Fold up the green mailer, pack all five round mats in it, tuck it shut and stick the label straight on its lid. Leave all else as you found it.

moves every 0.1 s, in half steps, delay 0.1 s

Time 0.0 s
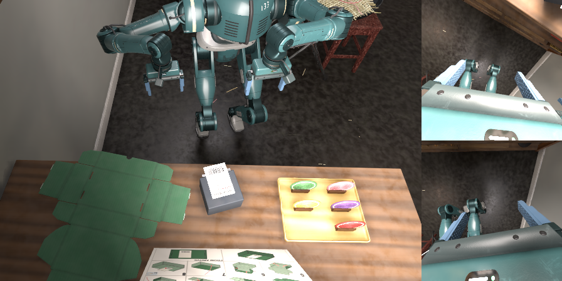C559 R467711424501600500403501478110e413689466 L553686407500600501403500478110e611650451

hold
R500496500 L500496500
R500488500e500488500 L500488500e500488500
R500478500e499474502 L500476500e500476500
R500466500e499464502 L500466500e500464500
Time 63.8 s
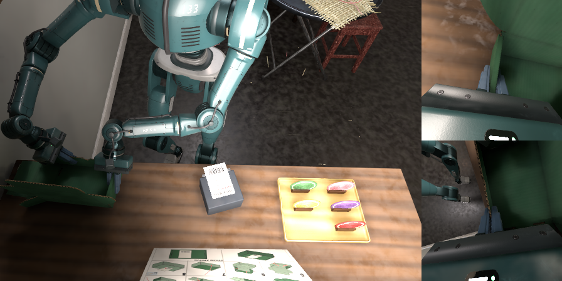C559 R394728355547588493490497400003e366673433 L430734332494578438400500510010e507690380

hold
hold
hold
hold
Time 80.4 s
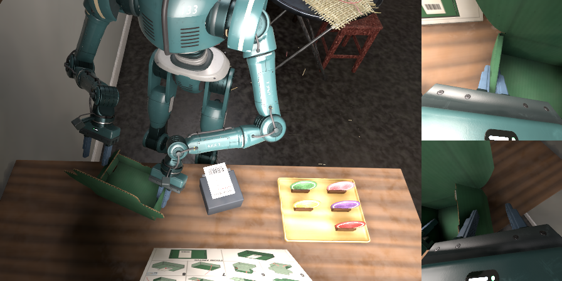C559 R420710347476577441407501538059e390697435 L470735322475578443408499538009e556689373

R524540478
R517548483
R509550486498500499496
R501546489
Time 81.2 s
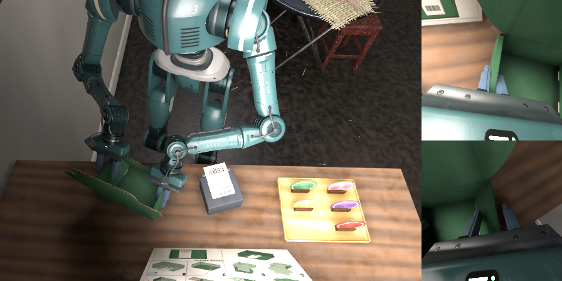C559 R422728342477576440407502538033e395700437 L470735322476578443408500539009e556689373

R488524503502500501472
R488512503
R482506505
R481506507
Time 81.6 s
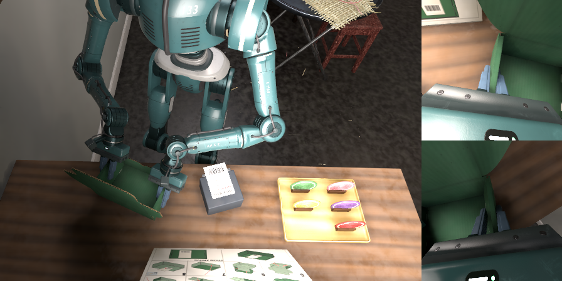C559 R423728342479576439407505537018e394700438 L470735322476578443408500539009e556689373

R480506504
R483508503
R483508503
hold
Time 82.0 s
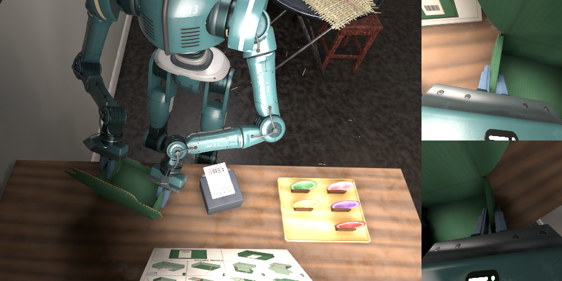C559 R422728342480576439407505537014e394700439 L470735322476578443408500539009e556689373

R483508503504502506494
hold
R483504503504502506504
R483502503503502508504
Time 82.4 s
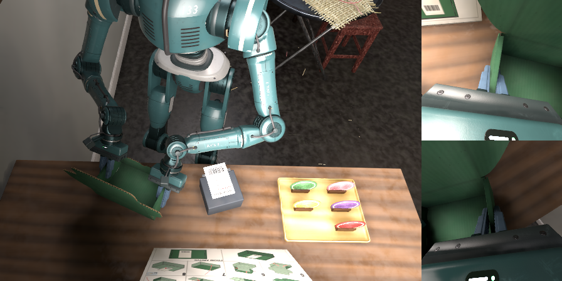C559 R422728342479577439407504537011e393700438 L470735322475578443408500539009e556689373

hold
hold
hold
hold
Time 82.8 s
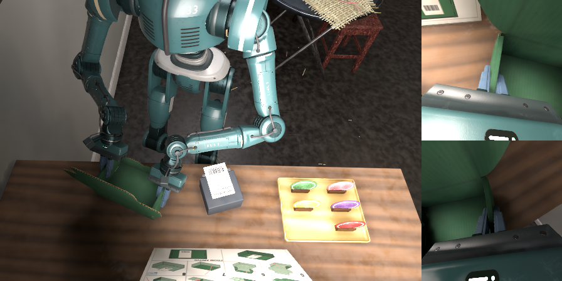C559 R421728342479577439407503537010e393700438 L470735322475578443408500539009e556689373

hold
R487512500e494496499
R489524499e495498502
R489532499
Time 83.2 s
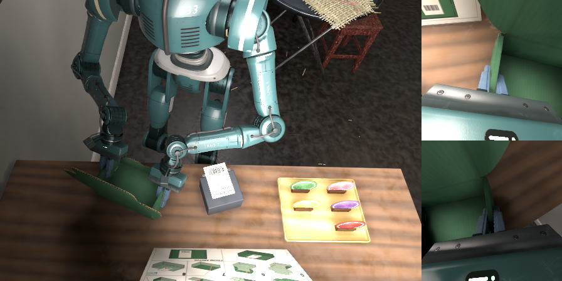C559 R421728342478576439407503537011e393700438 L470735322475578443408500539009e555689373

R488534501
R488522503
R486510502503498499508
R486506502
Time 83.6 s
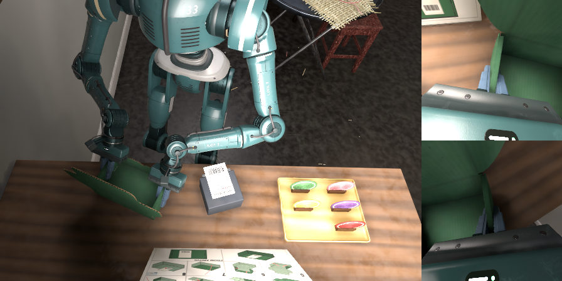C559 R421731342477576439407502538010e393700439 L470735322475578443408500539009e556689373

R486506502502500501500
R486514502
R486524502
R485532504
